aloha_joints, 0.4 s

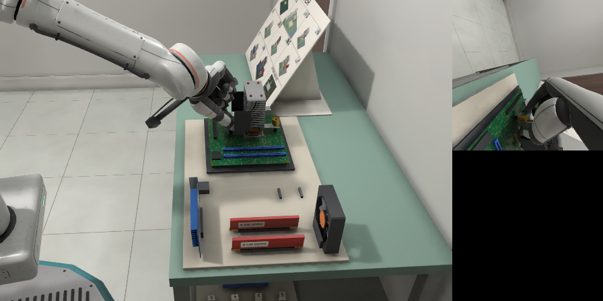R joints 7 8 111 48 60 -168, 656 93 65, 61 6 -79, -6 100 4, 10, tips 22 44 176, 22 90 178, 9 62 105, -14 57 93, -30 55 84. Torso joints 298. Base. Camera 427 -814 644, 19 79 -58, 97 -24 0
[0.120, 0.148, 1.945, 0.838, 1.044, -2.926, 0.08, 0.022, 0.044, 0.176, 0.022, 0.090, 0.178, 0.009, 0.062, 0.105, -0.014, 0.057, 0.093, -0.030, 0.055, 0.084, 0.298, 0.000, 0.000, 0.000]

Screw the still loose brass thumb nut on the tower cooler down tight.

[0.121, 0.150, 1.942, 0.835, 1.045, -2.925, 0.02, 0.022, 0.048, 0.176, 0.022, 0.081, 0.178, 0.009, 0.062, 0.105, -0.014, 0.057, 0.093, -0.030, 0.055, 0.084, 0.298, 0.000, 0.000, 0.000]
